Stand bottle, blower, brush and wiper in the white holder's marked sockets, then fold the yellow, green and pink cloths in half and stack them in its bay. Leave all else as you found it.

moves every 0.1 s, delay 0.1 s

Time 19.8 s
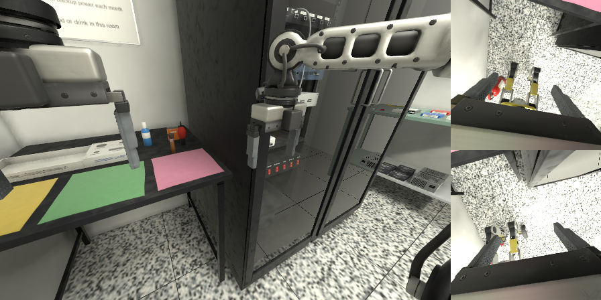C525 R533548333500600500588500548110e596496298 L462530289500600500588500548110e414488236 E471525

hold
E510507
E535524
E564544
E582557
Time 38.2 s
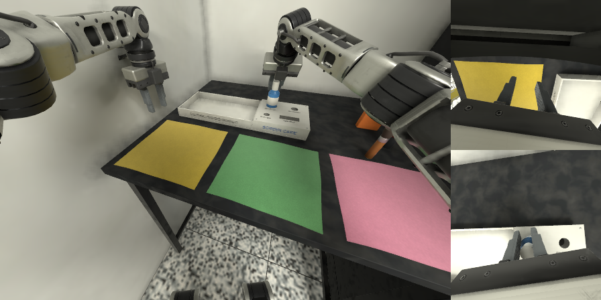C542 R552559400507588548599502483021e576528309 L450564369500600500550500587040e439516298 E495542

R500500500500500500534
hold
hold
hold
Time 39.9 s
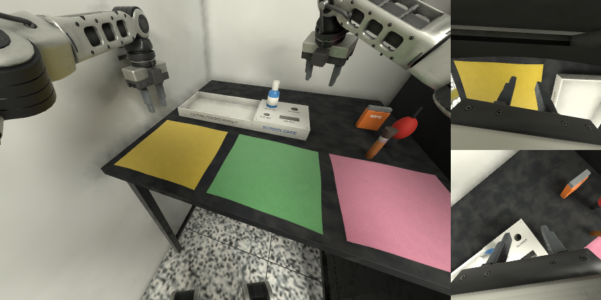C542 R583545377534588533567502426061e596523301 L450564369500600500550500587040e439516298 E495542

R542500467499527500500e524492482
R541500467499527500500e523483479
R541500466499527500500e521484479
R541500467499526500504e519487479
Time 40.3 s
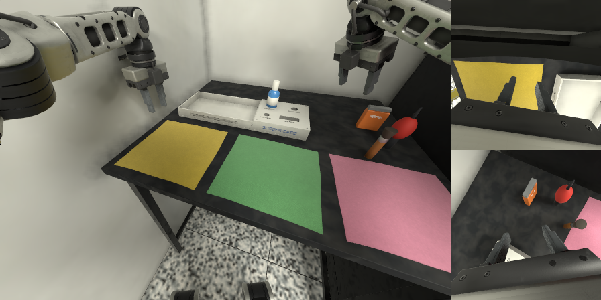C542 R601545362544588516531501405065e606519294 L450564369500600500550500587040e439516298 E495542

R540499467499526500500e517488479
R538499468499526500500e514488480
R530500475499520500500e510490484
R521500483500513500500e507493489
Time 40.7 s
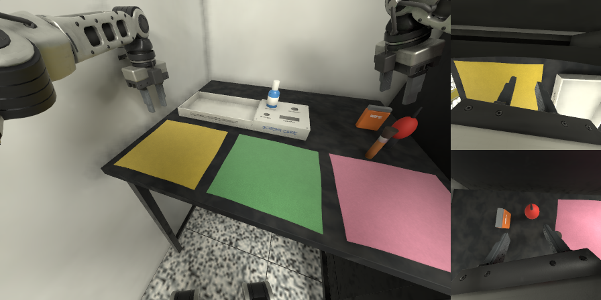C542 R618545348547588497493500400069e614514284 L450564369500600500550500587040e439516298 E495542

R511500491500507500500e504497494
hold
hold
hold
R503505500
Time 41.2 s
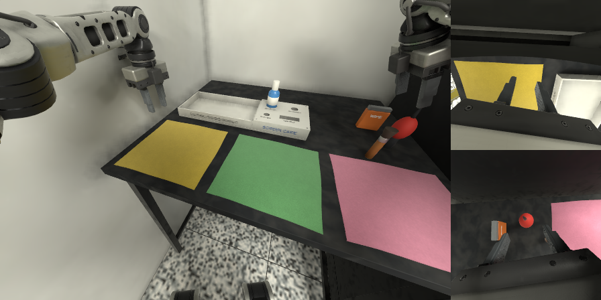C542 R623545345546588493484500401069e616512281 L450564369500600500550500587040e439516298 E495542

R506511499e503501497
R512521498e506502494
R516528497
R518532497
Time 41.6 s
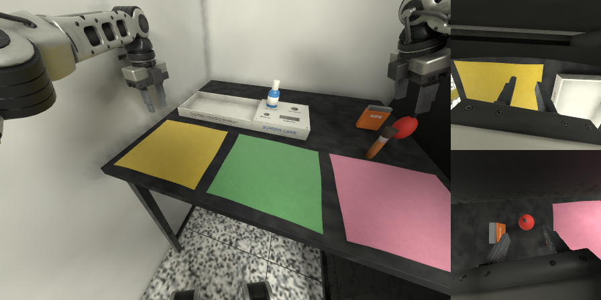C542 R625550344546588492484500401069e618513280 L450564369500600500550500587040e439516298 E495542

R517532498
R514526498
R511520498
R507514499
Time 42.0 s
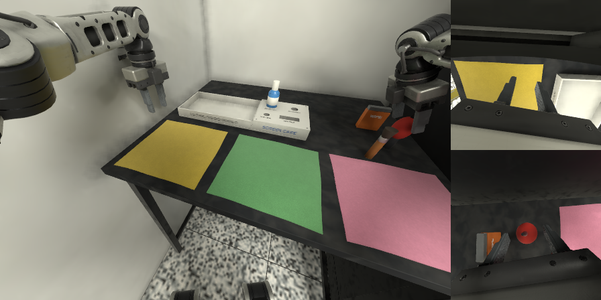C542 R633563343546588492484500401069e621519277 L450564369500600500550500587040e439516298 E495542

R505510499
R503505499
hold
R500500500
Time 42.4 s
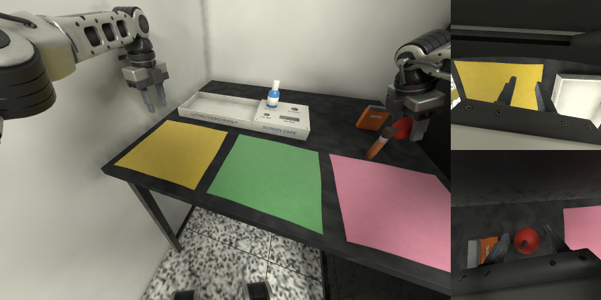C542 R635568343546588493484500401069e622520276 L450564369500600500550500587040e439516298 E495542

R500500500500500500460
R500500500500501500460
R500500500500501500462
hold
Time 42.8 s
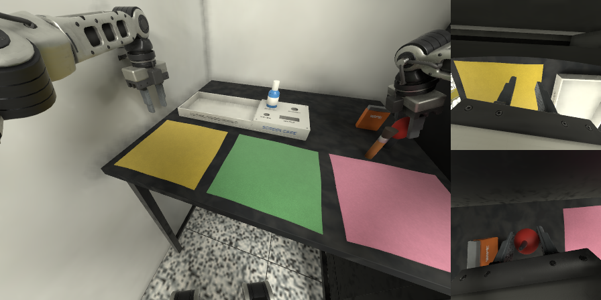C542 R635568343546588492483500401043e622520276 L450564369500600500550500587040e439516298 E495542

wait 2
R500492500
R500483500
R499472501500499500500
R497465503499498500500
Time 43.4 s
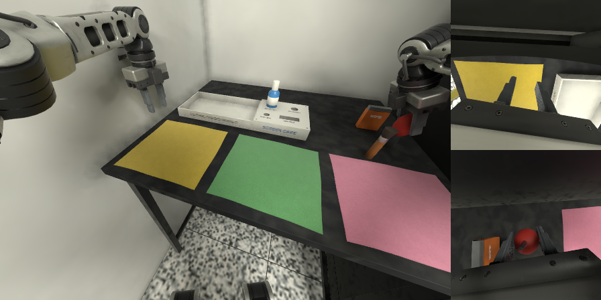C542 R635564343546588492483500401043e622519276 L450564369500600500550500587040e439516298 E495542

R485469511500493500500
R472480521500487499500
R464491527500482499500e484488516
R460498530500480500500
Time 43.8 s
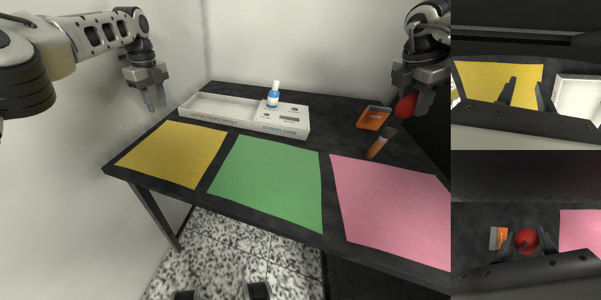C542 R629552348547588497494500400043e618514280 L450564369500600500550500587040e439516298 E495542

R458499531500480501500
R458500531500480501500
R458501531500480500500
R458501531500479500500
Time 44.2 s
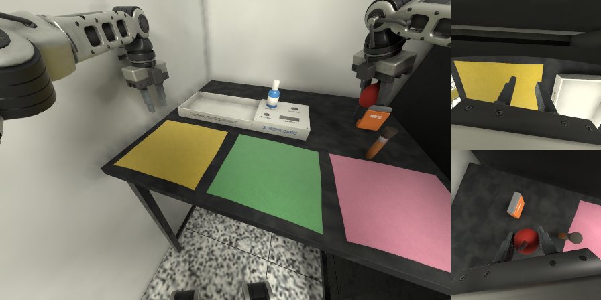C542 R610551361546588511525499403043e610511288 L450564369500600500550500587040e439516298 E495542

R458500531501479500500
R458500530501480500500
R457500530500480500500
R458500530500480501500
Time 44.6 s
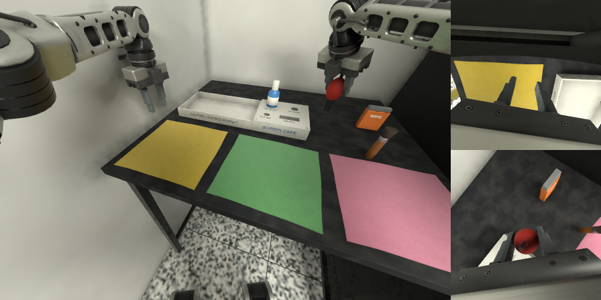C542 R591551375540588525554499416043e599511296 L450564369500600500550500587040e439516298 E495542

R462501527500482501500
R469502522501485500500
R481507513501491500500
R493511505500496500500
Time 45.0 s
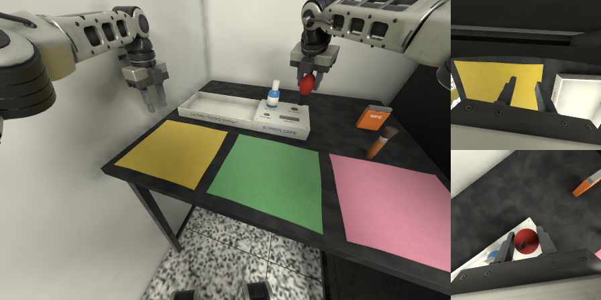C542 R575552387531588535575500434043e587512303 L450564369500600500550500587040e439516298 E495542

R498509502
R500505500
hold
hold
